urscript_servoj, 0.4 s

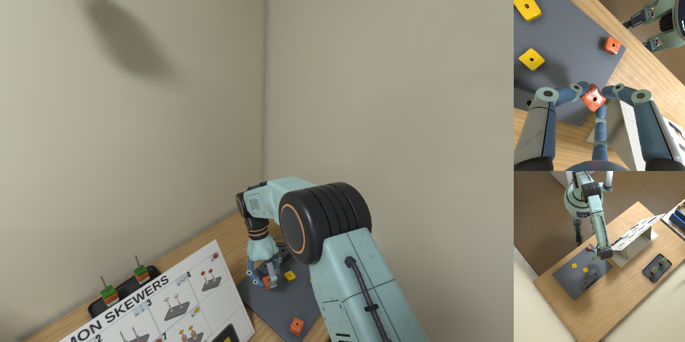R joints -8 46 75 -6 77 -118, 509 54 115, -37 -14 -92, -60 79 12, 26, tips 0 -26 146, 11 7 142, -20 14 146. Torso joints 317. Base. Camera 58 191 738, 86 -19 -47, -21 -98 0
servoj([-0.1465, 0.8026, 1.3091, -0.0976, 1.3507, -2.0520])
rq_move(208)
set_thumb([0.000, -0.026, 0.146])
set_index([0.011, 0.007, 0.142])
set_middle([-0.020, 0.014, 0.146])
set_torso([0.317])
set_base([0.000, 0.000, 0.0000])

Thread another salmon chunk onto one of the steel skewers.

servoj([-0.1608, 0.7962, 1.1774, -0.0615, 1.3529, -1.8015])
rq_move(235)
set_thumb([0.000, -0.019, 0.144])
set_index([0.010, 0.006, 0.142])
set_middle([-0.014, 0.002, 0.142])
